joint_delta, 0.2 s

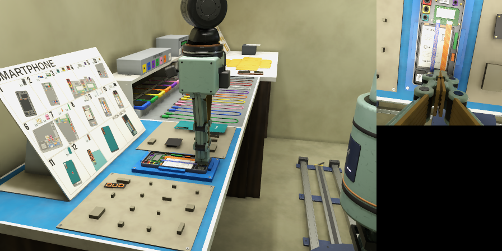R joints -28 34 131 0 15 27, 530 267 840, 0 0 -100, 1 -100 0, 0. Torso joints 78. Camera 363 976 1181, 26 -90 -35, -96 -27 -1

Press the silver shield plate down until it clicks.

R500513502499485501500 T499
